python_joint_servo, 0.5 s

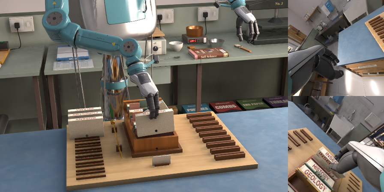R joints 37 27 -55 72 13 -56 70, 550 -225 158, 5 10 -99, 94 -35 1, 13, tips 18 33 124, 18 61 125, 4 60 124. L joints 23 77 -44 111 44 -45 45, 423 401 281, 0 0 -100, -100 0 0, 29, tips 15 -25 124, 21 -69 125, 4 -69 125. Torso joints 581. Base. Camera 1504 -1012 690, -73 58 -36, 63 78 -3
right.servo_j([0.649, 0.476, -0.962, 1.264, 0.221, -0.986, 1.218])
right.gripper.move(0.013)
right.move_thumb(0.018, 0.033, 0.124)
right.move_index(0.018, 0.061, 0.125)
right.move_middle(0.004, 0.060, 0.124)
left.servo_j([0.396, 1.340, -0.774, 1.934, 0.769, -0.783, 0.783])
left.gripper.move(0.029)
left.move_thumb(0.015, -0.025, 0.124)
left.move_index(0.021, -0.069, 0.125)
left.move_middle(0.004, -0.069, 0.125)
torso.move(0.581)
base.move(0.000, 0.000, 0.000)

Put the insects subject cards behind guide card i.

right.servo_j([0.630, 0.471, -0.962, 1.237, 0.190, -0.942, 1.235])
right.gripper.move(0.000)
right.move_thumb(0.021, 0.068, 0.107)
right.move_index(0.020, 0.037, 0.114)
right.move_middle(0.004, 0.050, 0.119)
left.move_middle(0.004, -0.068, 0.125)
